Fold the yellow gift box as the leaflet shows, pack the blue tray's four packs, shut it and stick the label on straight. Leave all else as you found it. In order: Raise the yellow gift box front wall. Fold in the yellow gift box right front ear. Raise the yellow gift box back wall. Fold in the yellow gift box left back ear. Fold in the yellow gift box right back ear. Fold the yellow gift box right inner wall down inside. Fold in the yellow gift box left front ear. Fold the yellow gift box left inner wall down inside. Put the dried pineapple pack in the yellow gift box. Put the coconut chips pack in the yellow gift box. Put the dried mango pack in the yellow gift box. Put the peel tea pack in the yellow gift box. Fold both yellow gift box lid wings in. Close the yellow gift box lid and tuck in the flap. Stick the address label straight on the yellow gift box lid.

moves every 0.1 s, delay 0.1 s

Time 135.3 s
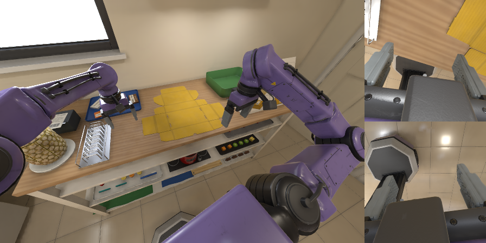C546 R548588339500600500587500550094e611575302 L429604351500600500587500550094e427537267 E470546

hold
B499500497
B498500490
B497500480
B495500469
R502500499 B492500459
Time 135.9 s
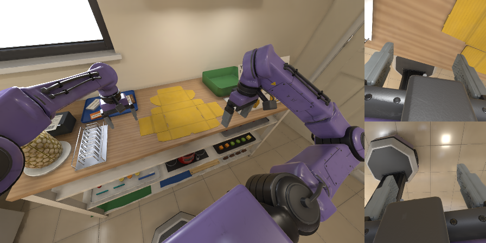C546 R548588339500600500587500550094e611575302 L429604351500600500587500550094e428537267 E470546

L502499500 B491500450
B490501442
B488501435
L501500500 B487501429
B486501425
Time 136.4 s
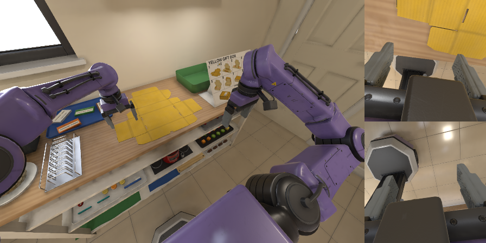C546 R548589339500600500587500550094e611575302 L429604351500600500587500550094e428537267 E470546

R501499499 L501500500 B485501420
B485501418
B485501417
B485501418
B485501419
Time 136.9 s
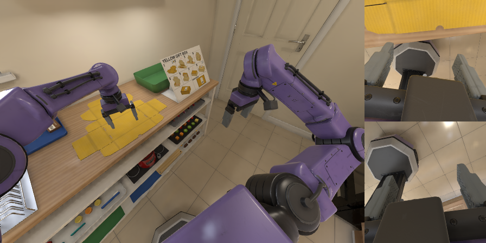C546 R548588339500600500587500550094e611575302 L430604351500600500587500550094e428537268 E470546

B486501421
B487501426
B487501432
B488501439
L499499499 B490501446
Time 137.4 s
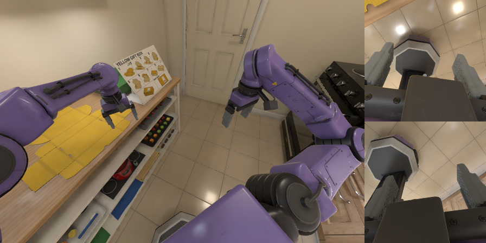C546 R548588339500600500587500550094e611575302 L430604351500600500587500550094e428537268 E470546

R499500500 B492501455
L498500500 B494501464
R498500501 B495500474
R498500500 B497500484
R498500500 L498500499 B500500493
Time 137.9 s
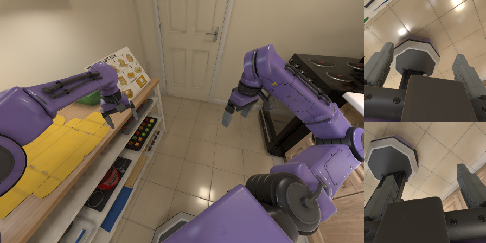C546 R548588339500600500587500550094e611575302 L429604351500600500587500550094e427537268 E470546

R498500500 B508500496
B520500494
B533500489
B545500484
B554499481
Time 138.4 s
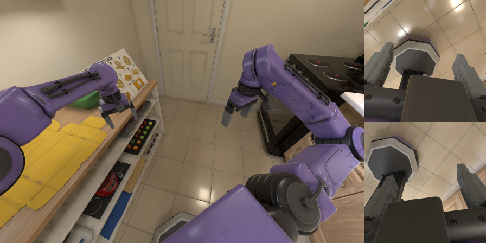C546 R548588339500600500587500550094e611575303 L429604351500600500587500550094e427537268 E470546

B561499478
B564499478
B565499479
R500500500 B561499480
B555499482
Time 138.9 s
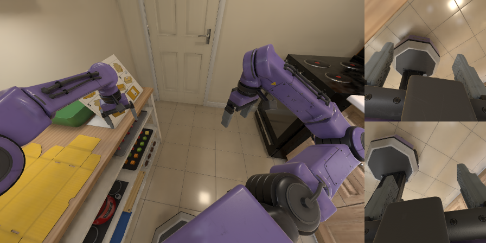C546 R548589339500600500587500550094e611575302 L429604350500600500587500550094e428537267 E470546

B546499485
B535500489
B522500494
hold
B501500505
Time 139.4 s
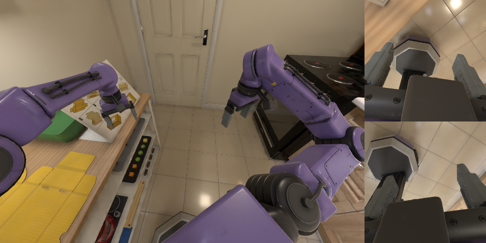C546 R548589339500600500587500550094e612575301 L429604350500600500587500550094e428537267 E470546

B499500518
B500500531
R496500502 L497502501 B500500542
B500500551
L498500499 B500500559
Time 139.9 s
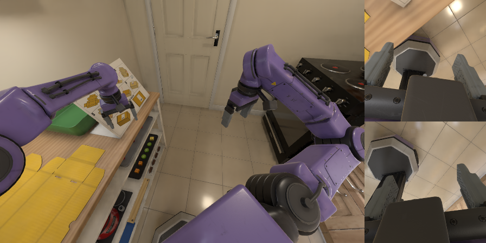C546 R548589339500600500587500550094e611575302 L429604350500600500587500550094e428537267 E470546

L499499498 B500500566
B500500572
B500500577
R499500500 L499500499 B500500580
R499500500 B500500582
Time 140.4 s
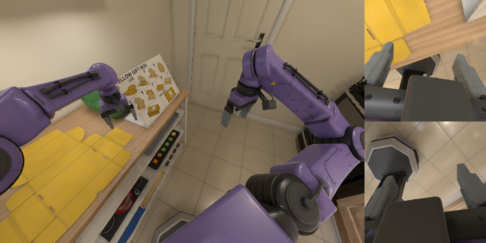C546 R548588339500600500587500550094e611575303 L429604350500600500587500550094e427536267 E470546

B500500581
B500500579
B499500575
L500500500 B499500571
B500500564
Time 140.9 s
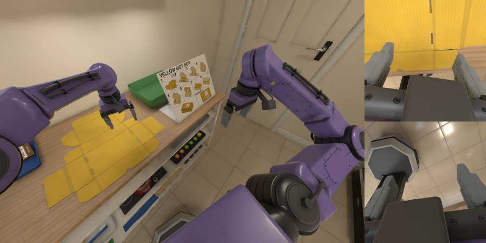C546 R547589339500600500587500550094e611575303 L429604350500600500587500550094e427536267 E470546

B500500555
B500500546
R501500499 L501500500 B500500536
L502499500 B500500525
R502500499 B500500513
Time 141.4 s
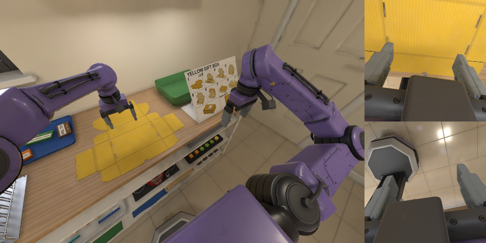C546 R547588339500600500587500550094e611575303 L429604350500600500587500550094e427536267 E470546

L502500501
R502500500 L502500501
hold
hold
hold
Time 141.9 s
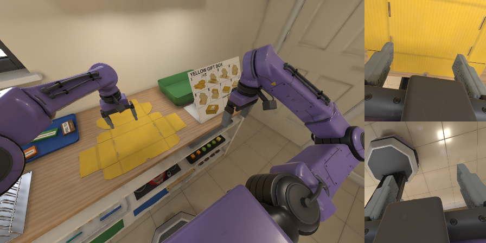C546 R548589339500600500587500550094e611575302 L429604351500600500587500550094e427537268 E470546

E502500
E519501
E548502
E581504
E602505
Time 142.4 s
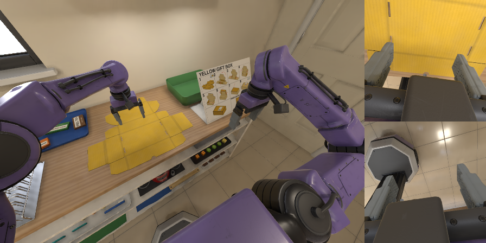C546 R563588330500600500593500536094e620575284 L448604360500600500593500536094e433537278 E479547

E603505
E582504
hold
hold
hold
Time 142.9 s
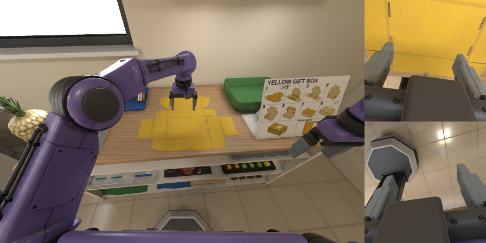C548 R595588297500600500600500497094e630575233 L500604368500600500600500497094e455536298 E501548

hold
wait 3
R500501500 L500502500
R500507500e500507500 L500507500e500507500
R500516500e500516500 L500516500e500516500
R500525500e500524500 L500524500e500524500
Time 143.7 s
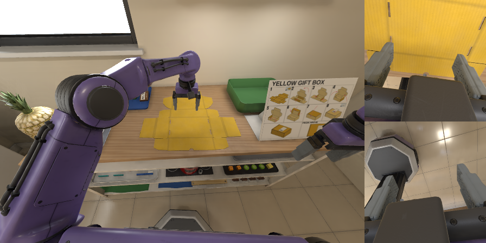C548 R595588296500600500600500497094e630576232 L501604369500600500600500496094e456537299 E502548

R500528500e500528500 L500528500e500527500
R500526500e500527501 L500526500e500527500
R500518500e500520501 L499518500e500520500
hold
hold
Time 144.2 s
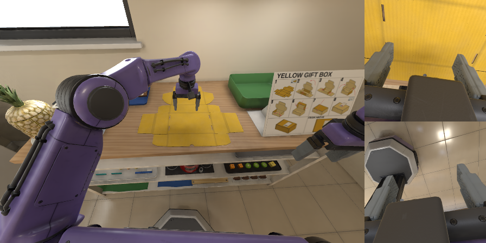C548 R595588296500600500600500496094e630575232 L501604368500600500600500496094e455537299 E502548

hold
hold
R495503511502492498500 L498502501502507498500
R489507521504485496500 L495502502505514495494
R483510529506479495500 L492502503507520493500
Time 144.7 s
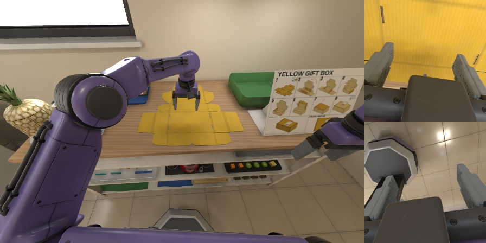C548 R594589299501600502600498503094e630575234 L500604369502600502600498490092e454535299 E502548

R478511530506477494495 L491502504507522493491
R472510526507475494500 L492502504507523493500
R467510521507475494500 L492503504507523493494
R460511515507475494500 L492503504507523492500
R455511511507475494496 L492502504507523492495
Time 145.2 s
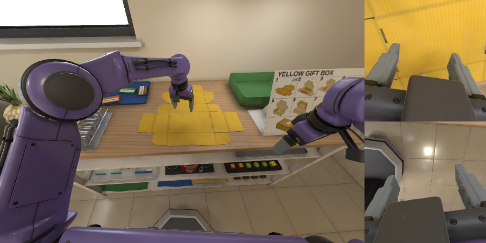C548 R583593309508599512593488536089e629571243 L497605370514599509591491459077e443531298 E502548

R450511507507475494500 L491502504507522492500
R447511505507475495497 L492502504508522492494
R446511503507475495500e491491535 L492503504508522493500
R445511503507475495500e488490539 L492502504508523493494
R444511502506475495500e485490543 L491502504507523493500
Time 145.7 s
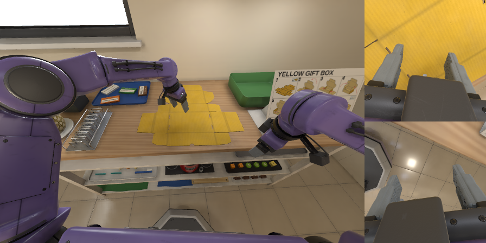C548 R562598311510596524574476563082e627566257 L494606372528595513571488431060e431532299 E502548

R444511502506475495496e481489545 L491502504507523492494
R443511502506475495500e477490547 L491503505507522492500
R444511502507475495497e472493548 L492503504507522492495
R444511502507475495500 L492503504507522493500
R444511502507475495500 L492503504507522493494
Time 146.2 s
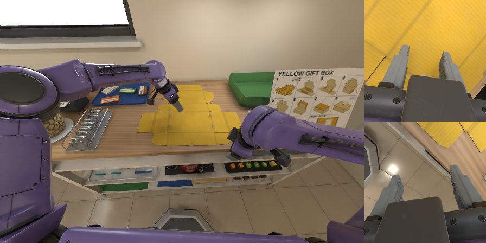C548 R540602312508593536545465582075e617562276 L490607374542590511544490411049e419538302 E502548

R444511502507475495500 L492504505507522493500
R444511502506475495495e458502544 L492505505507523492494
R444511502506475495500e455507542 L491508505507523492500
R444511502506475495496e455508538 L492511504507522492493
R446511502506476495500e455511534 L493520503506517494500
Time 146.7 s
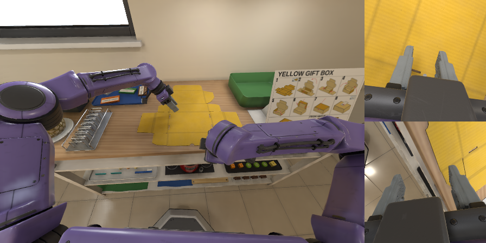C548 R517607314501589545511455589066e600562294 L487610376554584504512496401030e412548305 E502548

R450510501506478495500e459510528 L496527502504512496500
R465507500504484497500e471509518 L498524501
Re485507509 L499514500501503499500
hold
R499500499501499501500
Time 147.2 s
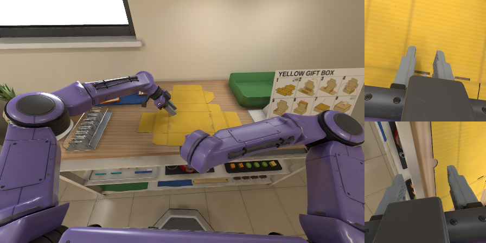C548 R504610314495587549491451586066e589564301 L486617376557582501501500400030e410554307 E502548

R499500500
hold
hold
L500510501
L499518502
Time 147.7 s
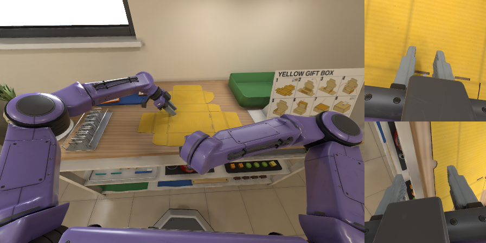C548 R504610314495586550491450586066e589565302 L486618376557582501501500400030e410554307 E502548

L499523503
L499519502
L499512501
L500506499
L500506492
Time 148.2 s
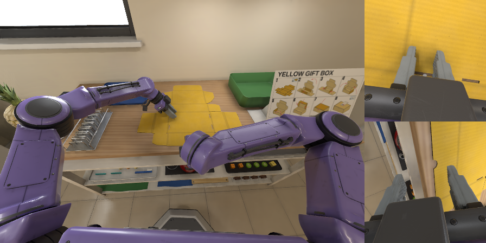C548 R503610314495586550491450586066e589565302 L485623378558582501502500400029e411557308 E502548

L500506485
L500506478e485495492
L501506474
L501506473
L501506474
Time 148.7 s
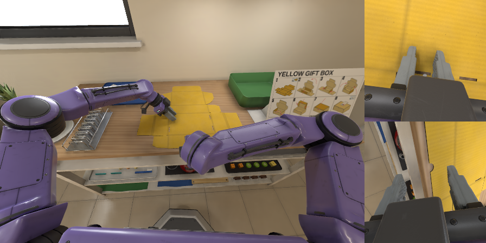C548 R504609314495586550491450586066e589565302 L485623371558582502502501400029e406555305 E502548

L501506474
L501506473
L501506473
L501506474
L500506481
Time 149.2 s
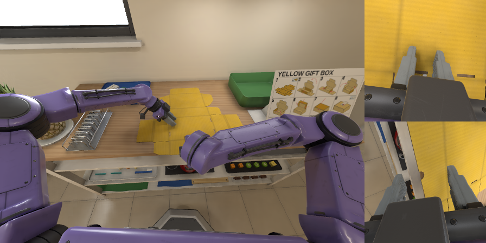C548 R504609314495586550491450586066e589565302 L486623361558582502502501400029e401551301 E502548

hold
hold
hold
hold
R500512508 L501509497
R499524515 L500512497
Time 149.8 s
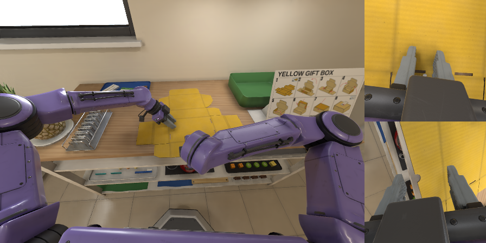C548 R503610315495586550491450586066e589565302 L485623359558581502502501400029e400550300 E502548

R498535522e499532503
R498538524 L500513497499501501500
R498536522
R498530519
R499519513
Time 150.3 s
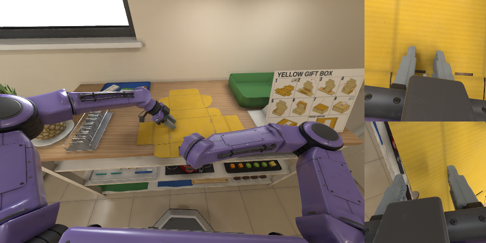C548 R503625323495587550491450586066e589578303 L485624359558581502502501400029e399551301 E502548

R499506509
R499491507e499496501
R499478509499500500500e499490501
R498469514498500499500e498485501 Le502503502
R497463521497500499500e495482502
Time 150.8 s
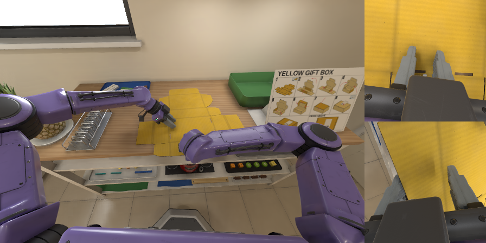C547 R502620326495587548491451587067e589576303 L485623359558581502502501400029e399551301 E502548

R496465531496500499500
R495469539495500500500
R495479546494500500500e488497505
R495488550494500500500e486503506
R495501550495500500500e484511507
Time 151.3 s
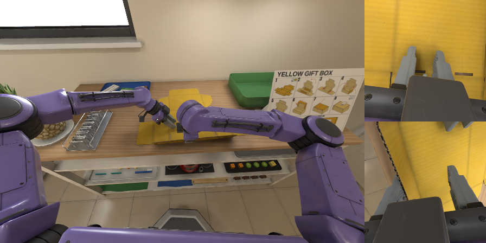C547 R501609340496591541490459591066e585572305 L485624359558581502502501400029e399551301 E502548

R495512549e483514507
R496520542e486517505
R497523533e491518503
R499517522
R500511514
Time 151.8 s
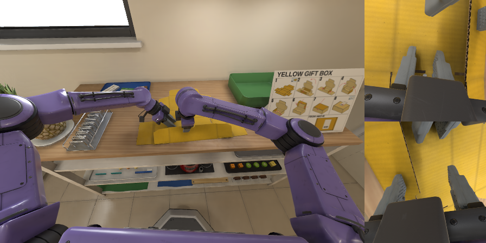C547 R499614354496593537490463592068e580577308 L485624360558581503502502400028e399551302 E502548

hold
R500508511
hold
hold
R500506509
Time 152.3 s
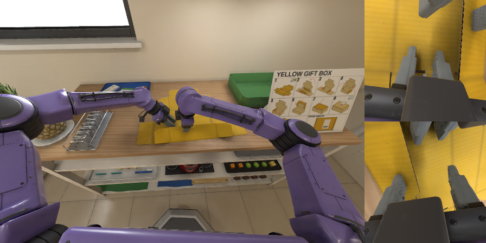C547 R499615355496593536489463592068e579577308 L485624360558581503502502400028e399551302 E502548

hold
hold
hold
hold
hold
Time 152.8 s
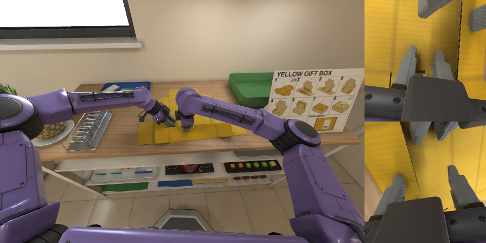C547 R499615355496593537490463592067e579578308 L485624360558581502502502400028e399551302 E502548

hold
hold
hold
hold
hold
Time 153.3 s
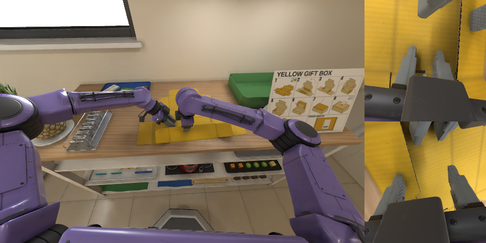C547 R499615355496593537490463592067e579578308 L485624360558581502502502400028e399551302 E502548

hold
hold
hold
hold
hold
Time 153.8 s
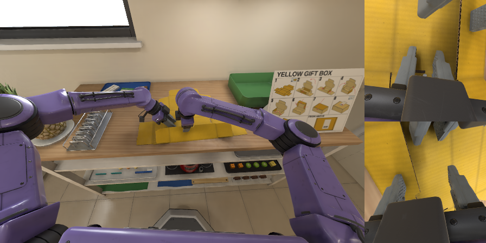C547 R499615355496593537490463592067e579578307 L485624360558581502502501400028e399551302 E502548

R500505508
hold
hold
hold
hold
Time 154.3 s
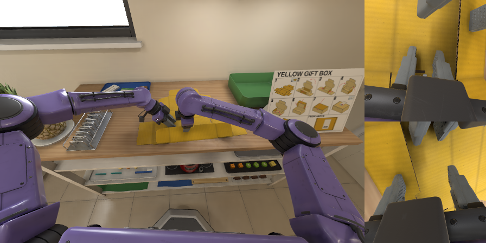C547 R499616355496593537490463592067e579578308 L485624360558581502502502400028e399551302 E502548

hold
hold
hold
hold
hold
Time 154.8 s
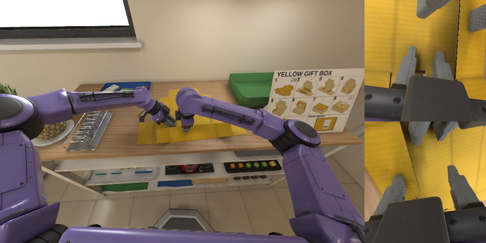C547 R499616355496593537490463592067e579578307 L485624360558581502502501400028e399551301 E502548

hold
hold
R500505507
hold
hold
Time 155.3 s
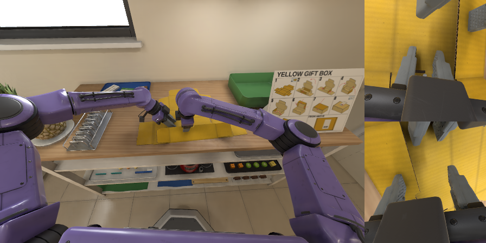C547 R499616355496593537490463592067e579578307 L485624360558581502502501400028e399551301 E502548

hold
hold
hold
hold
hold
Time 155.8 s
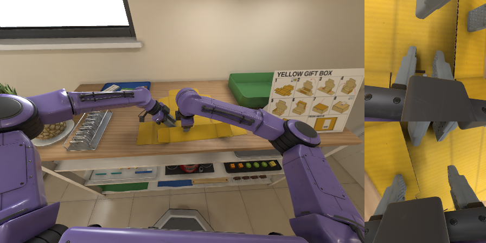C547 R499616355496593537490463592067e579578307 L485624360558581502502501400028e399551301 E502548

hold
hold
hold
R500504506
hold
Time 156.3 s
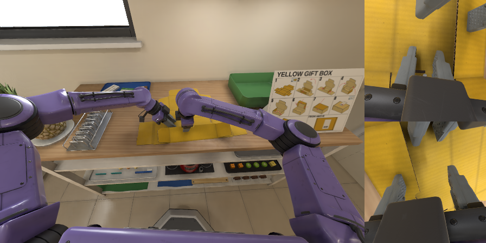C547 R499616355496593537490462592067e579578307 L485624360558581502502501400028e399551301 E502548

hold
R500504506
hold
hold
R500504506
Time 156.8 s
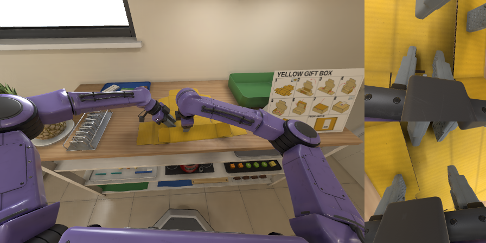C547 R499616355496593537490462592067e579578307 L485624360558581502502501400028e399551301 E502548

hold
hold
R500504506
hold
hold
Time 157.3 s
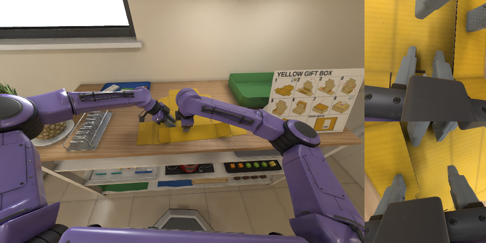C547 R499616355496593537490462592067e579578307 L485624360558581502502501400028e399551301 E502548

R500504506
hold
hold
hold
R500502504
